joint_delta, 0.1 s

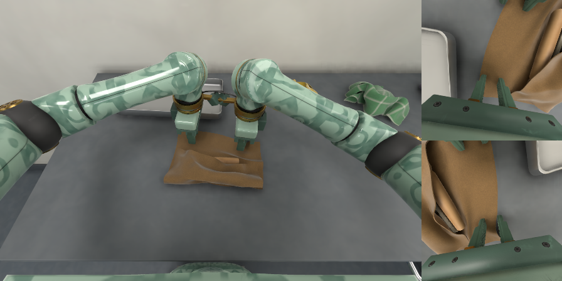R joints 65 22 -64 102 111 -134 36, 461 -85 874, 0 0 -100, 99 -15 0, 25. L joints 77 18 -77 92 109 -119 13, 484 51 874, 0 0 -100, -99 14 0, 26. Torso joints 292. Base. Head 0 55. Camera 156 0 1317, 57 0 -82, 0 -100 0

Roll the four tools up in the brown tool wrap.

R502500499499501499500501 L501499500497501500499501 B500500500
